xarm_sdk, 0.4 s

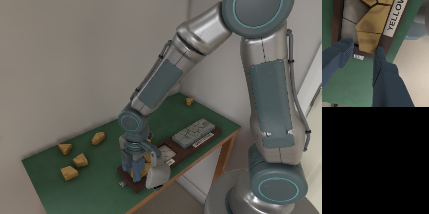R 394 105 47, -1 1 -100, -96 26 1, 41. Base. Camera 98 477 643, 42 -72 -55, -84 -53 5
arm.set_servo_cartesian([393.8, 105.3, 47.5, 179.5, 0.5, -105.3])
arm.set_gripper_position(386)
base.move(0.0, 0.0, 0.0)

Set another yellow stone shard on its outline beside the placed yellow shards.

arm.set_servo_cartesian([426.6, 108.6, 81.5, 177.7, 0.0, -93.3])
arm.set_gripper_position(462)
base.move(0.0, 0.1, 0.0)
